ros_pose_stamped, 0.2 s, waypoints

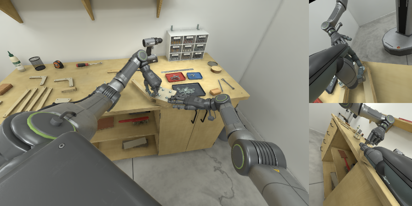R 682 244 910, -4 38 -92, -10 92 38, 27, tips 66 123 89, 30 164 123, 6 173 131, -20 166 123, -47 145 104. L 654 463 961, 0 0 -100, 13 99 0, 1, tips 21 -41 128, 22 -66 130, 8 -54 74, -12 -50 67, -26 -49 61. Camera 123 52 1544, 58 42 -70, 59 -81 0
right_pose: {position: {x: 0.6821, y: 0.2439, z: 0.9102}, orientation: {x: 0.051, y: -0.979, z: -0.195, w: 0.008}}
right_gripper: {position: 0.0275}
right_thumb: {thumb_x: 0.0663, thumb_y: 0.1232, thumb_z: 0.0890}
right_index: {index_x: 0.0300, index_y: 0.1642, index_z: 0.1232}
right_middle: {middle_x: 0.0056, middle_y: 0.1727, middle_z: 0.1307}
right_ring: {ring_x: -0.0198, ring_y: 0.1659, ring_z: 0.1229}
right_little: {little_x: -0.0471, little_y: 0.1447, little_z: 0.1037}
left_pose: {position: {x: 0.6536, y: 0.4630, z: 0.9606}, orientation: {x: -0.063, y: -0.998, z: 0.000, w: 0.000}}
left_gripper: {position: 0.0012}
left_thumb: {thumb_x: 0.0207, thumb_y: -0.0411, thumb_z: 0.1282}
left_index: {index_x: 0.0220, index_y: -0.0664, index_z: 0.1302}
left_middle: {middle_x: 0.0077, middle_y: -0.0539, middle_z: 0.0742}
left_ring: {ring_x: -0.0119, ring_y: -0.0504, ring_z: 0.0671}
left_little: {little_x: -0.0263, little_y: -0.0493, little_z: 0.0606}

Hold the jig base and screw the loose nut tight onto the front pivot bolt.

right_pose: {position: {x: 0.6815, y: 0.2431, z: 0.9062}, orientation: {x: 0.050, y: -0.982, z: -0.183, w: 0.010}}
right_gripper: {position: 0.0121}
right_thumb: {thumb_x: 0.0664, thumb_y: 0.1231, thumb_z: 0.0891}
right_index: {index_x: 0.0303, index_y: 0.1650, index_z: 0.1223}
right_middle: {middle_x: 0.0051, middle_y: 0.1617, middle_z: 0.1392}
right_ring: {ring_x: -0.0195, ring_y: 0.1656, ring_z: 0.1229}
right_little: {little_x: -0.0472, little_y: 0.1450, little_z: 0.1039}
left_pose: {position: {x: 0.6544, y: 0.4640, z: 0.9610}, orientation: {x: 0.047, y: -0.999, z: 0.001, w: 0.001}}
left_gripper: {position: 0.0068}
left_thumb: {thumb_x: 0.0207, thumb_y: -0.0366, thumb_z: 0.1282}
left_index: {index_x: 0.0210, index_y: -0.0729, index_z: 0.1302}
left_middle: {middle_x: 0.0077, middle_y: -0.0529, middle_z: 0.0792}
left_ring: {ring_x: -0.0119, ring_y: -0.0484, ring_z: 0.0696}
left_little: {little_x: -0.0258, little_y: -0.0478, little_z: 0.0636}
